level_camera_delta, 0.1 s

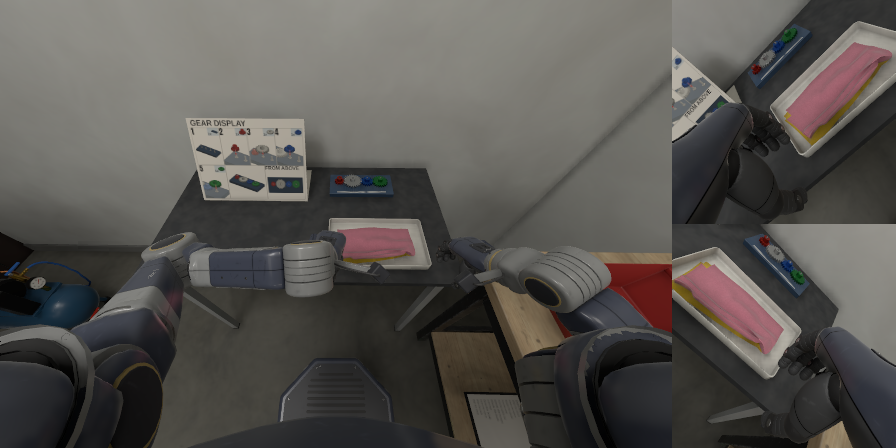R 266 488 232, 0 100 0, -16 0 99, 52, tips 15 13 124, 21 80 125, 4 80 125, -12 81 122, -27 83 109. L -3 489 249, 0 100 0, -18 0 -98, 52, tips 15 -13 124, 21 -80 125, 4 -80 125, -12 -80 122, -28 -83 109. Base. Head 0 53. Camera 669, 0 80 61, 100 0 0

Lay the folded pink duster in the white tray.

done
